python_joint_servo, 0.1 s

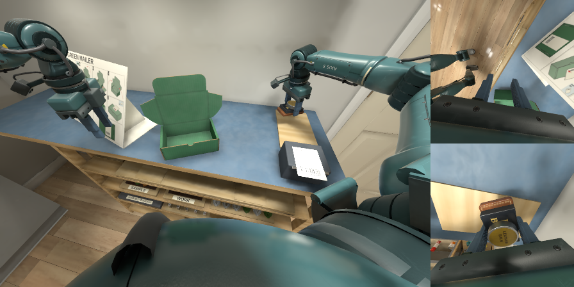R joints 105 65 -111 70 -93 88 -76, 490 -545 82, -3 -21 -98, 99 -17 1, 57. L joints 111 30 -105 83 -72 88 -58, 521 152 164, 1 0 -100, 95 -31 1, 39. Torso joints 406. Base. Head -22 46. Camera 104 -30 430, 65 -26 -72, -37 -93 0
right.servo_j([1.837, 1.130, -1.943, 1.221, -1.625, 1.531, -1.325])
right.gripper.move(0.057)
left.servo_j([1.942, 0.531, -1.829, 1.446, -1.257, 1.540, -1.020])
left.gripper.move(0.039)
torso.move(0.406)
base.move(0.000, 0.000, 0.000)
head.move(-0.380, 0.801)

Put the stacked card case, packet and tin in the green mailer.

right.servo_j([1.864, 1.177, -1.923, 1.482, -1.637, 1.593, -1.116])
right.gripper.move(0.049)
left.servo_j([1.942, 0.532, -1.830, 1.447, -1.257, 1.539, -1.020])
head.move(-0.378, 0.799)
